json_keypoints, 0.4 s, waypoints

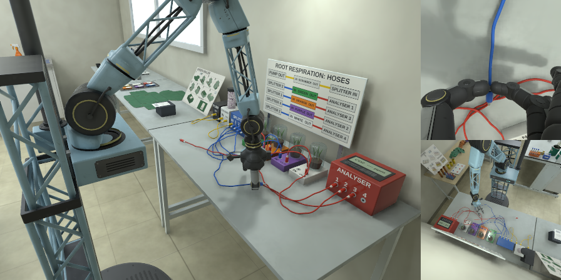R 584 -159 34, 11 0 -99, 56 83 6, 0, tips 0 -14 158, 30 110 168, 0 9 160, -30 111 167. Base. Camera -23 -839 659, 46 78 -43, 86 -51 0
{"arm": {"points": [570.7, -158.3, 153.3, 578.6, -167.1, 33.4, 589.9, -150.3, 34.7], "thumb": [0.0, -14.4, 157.9], "index": [30.3, 109.7, 168.1], "middle": [0.0, 9.2, 160.4], "ring": [-30.3, 110.9, 167.2]}, "base": [0.0, 0.0, 0.000]}

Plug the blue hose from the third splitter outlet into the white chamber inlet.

{"arm": {"points": [569.7, -157.4, 157.1, 578.5, -166.8, 37.4, 590.0, -150.6, 38.7], "thumb": [0.0, -11.1, 155.7], "index": [30.3, 110.1, 167.9], "middle": [0.0, 3.5, 157.1], "ring": [-30.3, 110.5, 167.7]}, "base": [0.2, 0.0, 0.001]}
